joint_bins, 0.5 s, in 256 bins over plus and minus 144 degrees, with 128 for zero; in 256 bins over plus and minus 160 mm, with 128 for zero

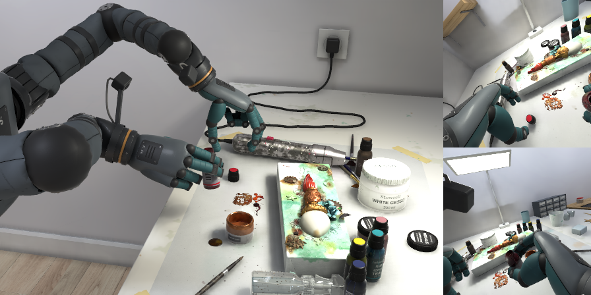R joints 106 2 -103 118 -149 100 -10, 450 116 98, 61 57 -55, 77 -59 23, 20, tips 15 26 125, 23 60 126, 7 62 126, -10 43 56, -22 41 51. L joints -47 117 59 116 75 -72 71, 470 252 77, 5 -4 -100, -96 -28 -3, 53, tips 15 -13 124, 24 -81 126, 6 -81 125, -10 -40 66, -21 -39 60. Torso joints 487. Camera 620 -708 548, -16 88 -44, 98 19 1

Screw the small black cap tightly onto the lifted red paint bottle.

128 126 125 128 127 128 135 14 128 128 128 128 128 128 128 128 128 128 128 128 128 128 128 126 130 127 127 127 129 128 141 128 128 128 128 128 128 128 128 128 128 128 128 128 128 128 129
